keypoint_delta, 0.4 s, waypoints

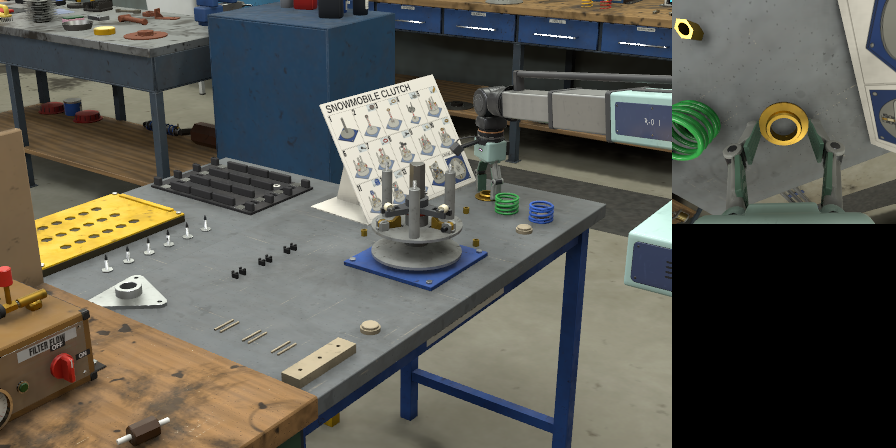R 364 778 2205, 0 100 0, -36 0 93, 60. Base. Camera 795, -1 36 93, 100 2 0

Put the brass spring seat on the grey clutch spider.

R500499500490501527511501472 B500500500
